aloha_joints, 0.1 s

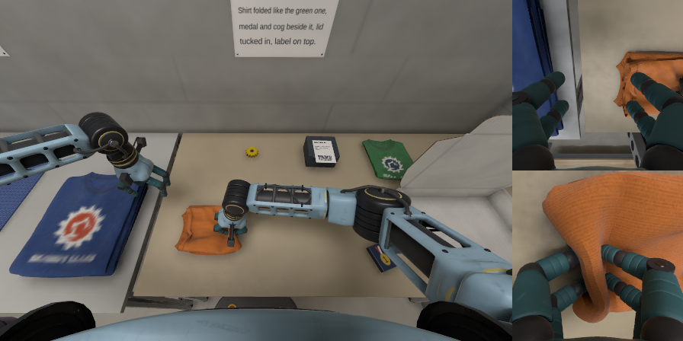R joints 52 8 -91 86 54 -70 -9, 357 90 17, 0 20 -98, 0 98 20, 6, tips 19 -14 126, 19 9 125, -19 12 126, -19 -10 125. L joints 94 71 -110 112 -95 74 -48, 425 312 161, 0 0 -100, 0 -100 0, 69, tips 18 43 131, 19 -42 131, -19 -43 131, -19 42 131. Torso joints 780. Base. Head 0 54. Camera 126 3 670, 58 0 -81, 0 -100 0
[1.635, 1.233, -1.914, 1.959, -1.662, 1.296, -0.837, 0.62, 0.018, 0.043, 0.131, 0.019, -0.042, 0.131, -0.019, -0.043, 0.131, -0.019, 0.042, 0.131, 0.899, 0.139, -1.589, 1.493, 0.940, -1.224, -0.166, 0.06, 0.019, -0.014, 0.126, 0.019, 0.009, 0.125, -0.019, 0.012, 0.126, -0.019, -0.010, 0.125, 0.780, 0.000, 0.000, 0.000, 0.000, 0.949]

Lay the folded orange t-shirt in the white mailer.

[1.635, 1.233, -1.914, 1.956, -1.661, 1.296, -0.840, 0.62, 0.018, 0.043, 0.131, 0.019, -0.043, 0.131, -0.019, -0.043, 0.131, -0.019, 0.043, 0.131, 0.886, 0.150, -1.582, 1.493, 0.938, -1.184, -0.180, 0.00, 0.019, -0.009, 0.126, 0.019, 0.002, 0.124, -0.019, 0.002, 0.124, -0.019, -0.002, 0.124, 0.780, 0.000, 0.000, 0.000, 0.000, 0.949]
